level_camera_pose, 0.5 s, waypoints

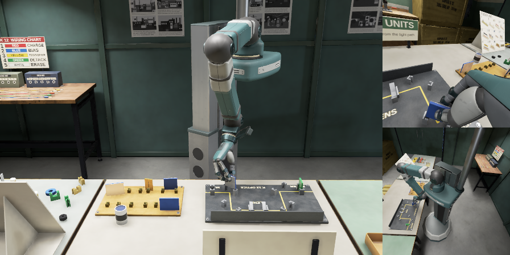R 131 654 1186, 28 88 -38, -84 4 -55, 2, tips 16 36 125, 21 52 126, 4 55 125. Base. Camera 728, -1 35 94, 100 2 0
R533664546528588462416504445002t500500500i500500500m500500500 B500500500

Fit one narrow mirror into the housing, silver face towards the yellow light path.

R533667546529588462416504445000t502511497i499498498m500498499
